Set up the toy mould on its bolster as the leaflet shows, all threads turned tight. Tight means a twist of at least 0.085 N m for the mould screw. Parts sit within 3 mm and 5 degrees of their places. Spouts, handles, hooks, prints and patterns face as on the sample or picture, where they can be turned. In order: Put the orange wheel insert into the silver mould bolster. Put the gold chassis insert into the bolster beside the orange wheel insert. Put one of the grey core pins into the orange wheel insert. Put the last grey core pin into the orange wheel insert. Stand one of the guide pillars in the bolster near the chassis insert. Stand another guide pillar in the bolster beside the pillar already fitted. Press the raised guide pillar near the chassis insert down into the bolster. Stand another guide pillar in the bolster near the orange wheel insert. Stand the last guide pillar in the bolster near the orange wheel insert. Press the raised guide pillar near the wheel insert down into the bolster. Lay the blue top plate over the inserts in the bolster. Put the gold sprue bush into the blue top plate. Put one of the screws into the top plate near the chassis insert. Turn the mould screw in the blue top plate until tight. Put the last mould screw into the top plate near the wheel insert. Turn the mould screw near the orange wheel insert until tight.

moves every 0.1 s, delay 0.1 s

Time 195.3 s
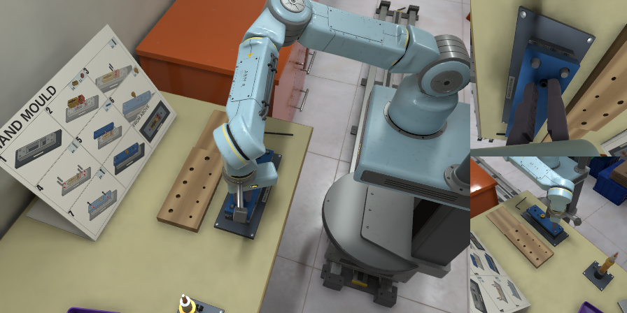C551 R500682364500600501402500478013e525615439

hold
hold
R501500500500500500487
R502500500500503500500
R502500501500516500500
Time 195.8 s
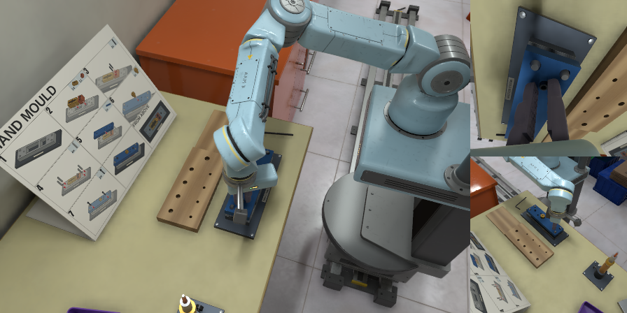C551 R500682364500600501402500479009e525615439

R502500501500530500500e504488497
R502500501500537500500
R502500502500538500500
R502500502500538500500e507482496
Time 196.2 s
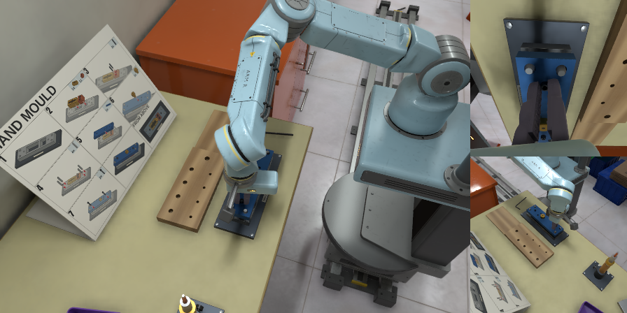C551 R500682364500600501403499522008e527608437

R502501502500537500500
R502501501500534500500
R502501501500530500500
R502501501500522499500e503493496
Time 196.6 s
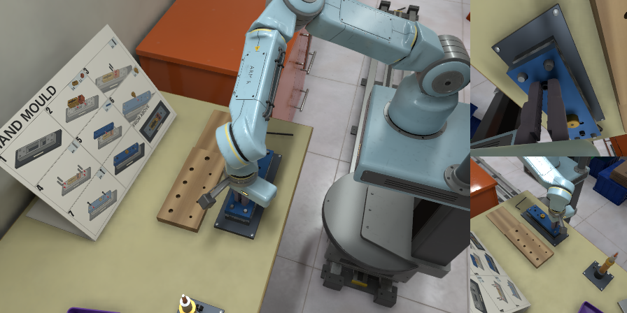C551 R500682364499600501426499568007e530602434

R500500500500495500500
hold
hold
hold
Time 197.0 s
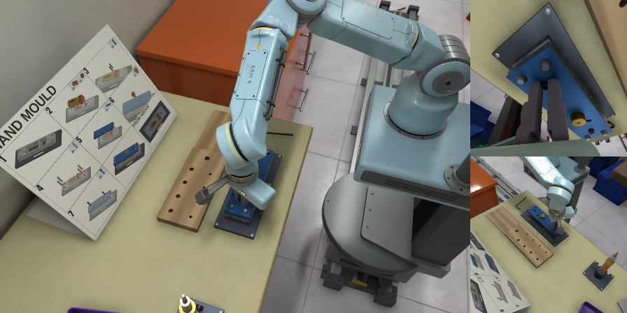C551 R500682364499600501427499568007e530602434

hold
R499501501500500499510
R499500502500500499506
R499496502
R501489501
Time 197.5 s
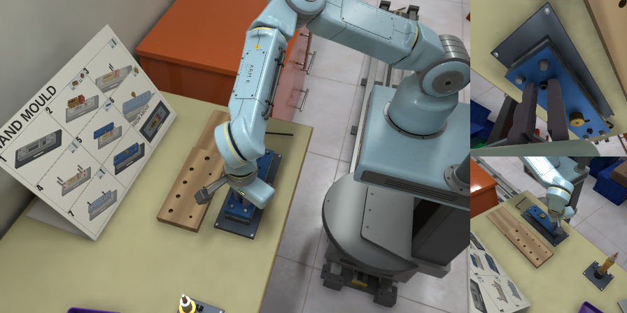C551 R500681365500600501427500568013e530602435

R507478504
R514470508500501500540
R517466510500500500540
R517468509500500500540
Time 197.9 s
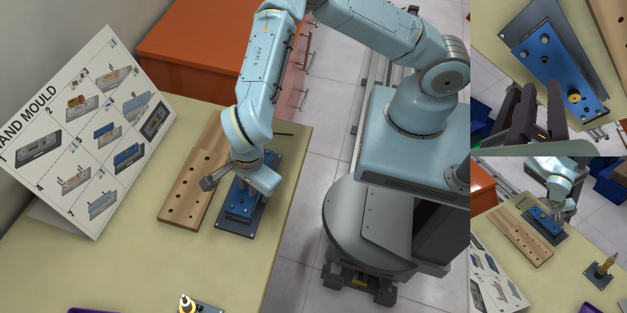C551 R505670368500600500427500568024e535593438

R511480506500500500540
R503494501500500499534
hold
R500500500
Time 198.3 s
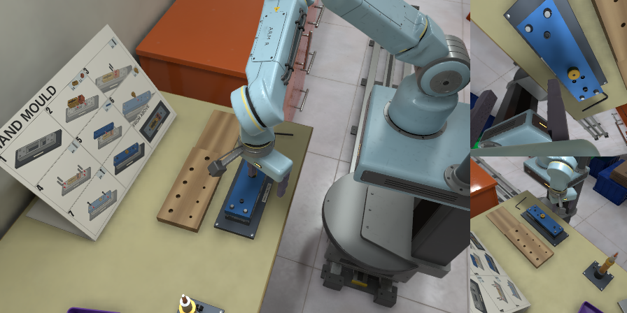C551 R507665369501600500427500568071e538588440

hold
hold
hold
hold
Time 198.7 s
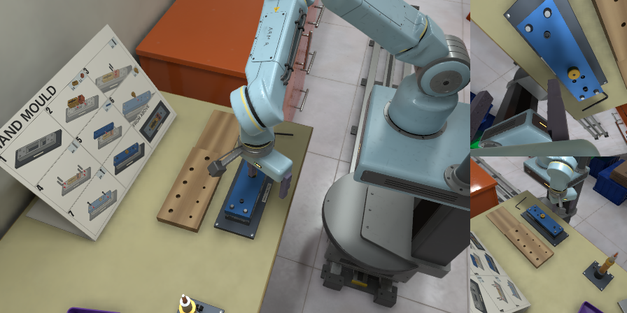C551 R507665369501600500427500568071e538588440

hold
hold
hold
hold
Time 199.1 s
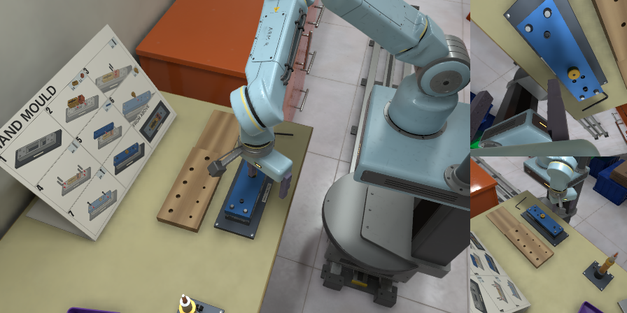C551 R507665369501600500427500568071e538588440

done
